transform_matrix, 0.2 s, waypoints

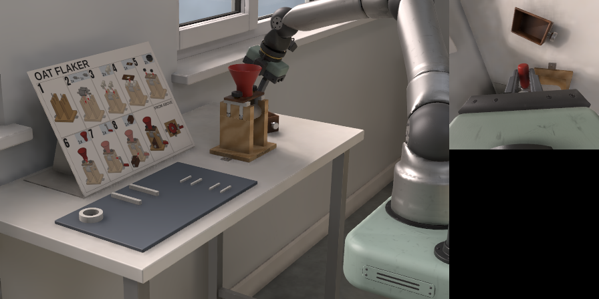R 647 -338 123, 42 1 -91, -91 1 -42, 21. Camera -352 1343 647, 51 -79 -33, -84 -55 1
matrix: -0.007 -0.909 0.417 0.647 -1.000 0.012 0.009 -0.338 -0.013 -0.417 -0.909 0.123; gripper: 0.021

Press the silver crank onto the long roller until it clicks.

matrix: -0.007 -0.908 0.420 0.645 -1.000 0.013 0.011 -0.337 -0.016 -0.420 -0.908 0.095; gripper: 0.019
